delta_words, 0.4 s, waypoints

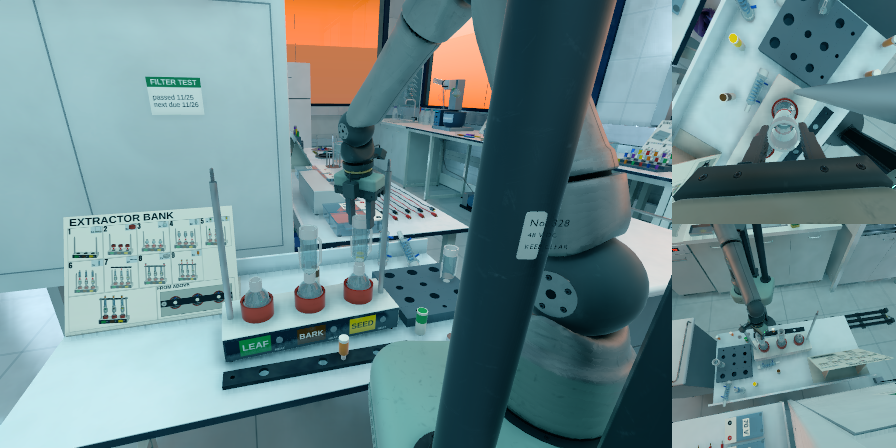R 63 285 751, 9 99 12, 81 0 -59, 41. Base. Camera 569, 0 36 93, 100 -1 0

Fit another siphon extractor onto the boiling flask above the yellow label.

R down 11 close 10 B500500500
